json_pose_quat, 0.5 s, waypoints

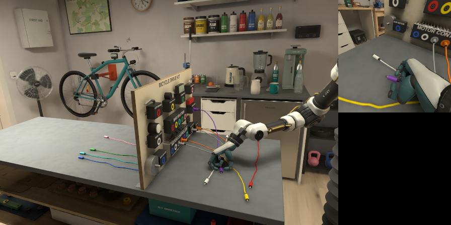R 437 -377 -3, 20 44 -87, 91 -41 0, 12, tips 17 28 106, 18 66 108, 6 44 74, -10 40 66, -21 39 60. Base. Camera 859 477 560, -22 -93 -29, -97 25 -5
{"arm": {"position": [0.437, -0.377, -0.003], "rotation": [0.136, -0.813, -0.526, -0.211], "gripper": 0.012, "thumb": [0.017, 0.028, 0.106], "index": [0.018, 0.066, 0.108], "middle": [0.006, 0.044, 0.074], "ring": [-0.010, 0.040, 0.066], "little": [-0.021, 0.039, 0.060]}, "base": [0.000, 0.000, 0.000]}

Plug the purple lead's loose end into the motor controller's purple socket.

{"arm": {"position": [0.436, -0.377, -0.004], "rotation": [0.136, -0.815, -0.523, -0.212], "gripper": 0.005, "thumb": [0.017, 0.033, 0.106], "index": [0.018, 0.060, 0.108], "middle": [0.006, 0.044, 0.073]}, "base": [0.000, 0.000, 0.001]}
